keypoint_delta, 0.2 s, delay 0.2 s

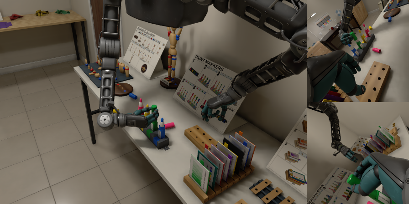R 8 626 890, 73 -1 69, 69 -1 -73, 20, tips 16 25 125, 23 59 125, 9 59 126, -11 43 56. L 271 623 835, 0 100 0, 100 0 -5, 41, tips 15 -19 124, 23 -75 125, 7 -75 125, -10 -41 66. Base. Camera 1585, 1 54 84, 100 -1 0

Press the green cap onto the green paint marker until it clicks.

R500517500510501490489502511t503531489i498486494m497484492r500500500 L500500500496500500505500500t500500500i500499500m500499500r500500499 B500500500
